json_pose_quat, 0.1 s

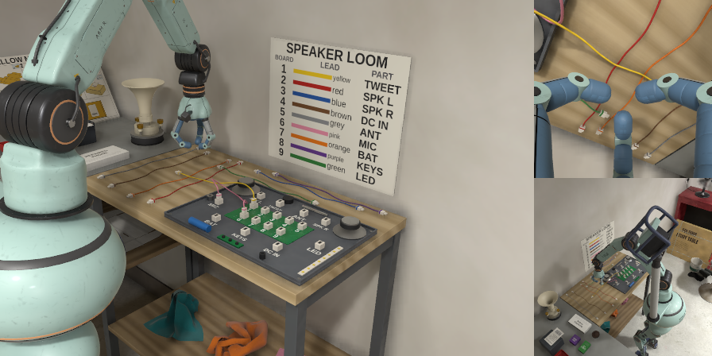R 478 160 112, 1 0 -100, -8 100 0, 26, tips 0 -21 132, 18 11 132, -18 11 133. Base. Camera -412 -900 603, 69 61 -39, 67 -74 2
{"arm": {"position": [0.478, 0.160, 0.112], "rotation": [0.003, -0.041, 0.999, 0.002], "gripper": 0.026, "thumb": [0.000, -0.021, 0.132], "index": [0.018, 0.011, 0.132], "middle": [-0.018, 0.011, 0.133]}, "base": [0.000, 0.000, 0.000]}

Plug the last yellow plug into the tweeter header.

{"arm": {"position": [0.480, 0.194, 0.103], "rotation": [0.011, -0.184, 0.983, 0.011], "thumb": [0.000, -0.021, 0.133], "middle": [-0.019, 0.011, 0.133]}}
